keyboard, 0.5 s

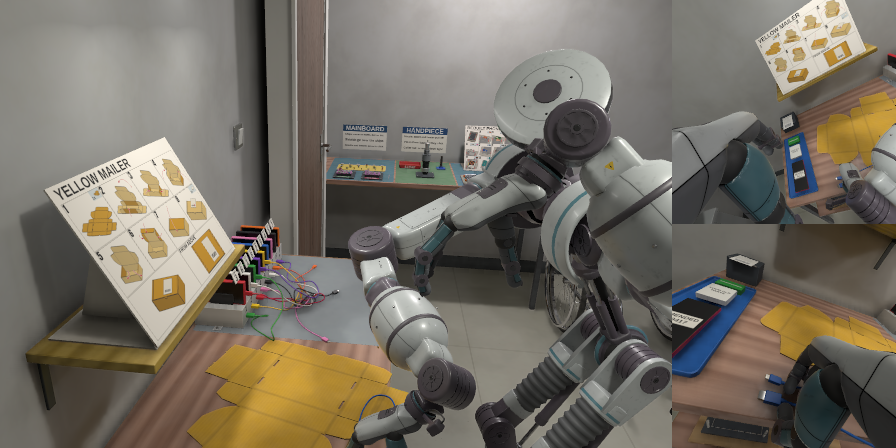R 89 826 783, -6 98 -20, -94 1 34, 6, tips 24 40 133, 26 77 135, 9 54 93. L 208 346 710, 0 100 0, 100 0 10, 119, tips 21 14 152, 30 -130 154, 6 -130 154. Base. Camera 825, 1 35 94, 100 -2 0

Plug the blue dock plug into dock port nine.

R> f4 x6 thumb 0 4 0 index 1 -7 0
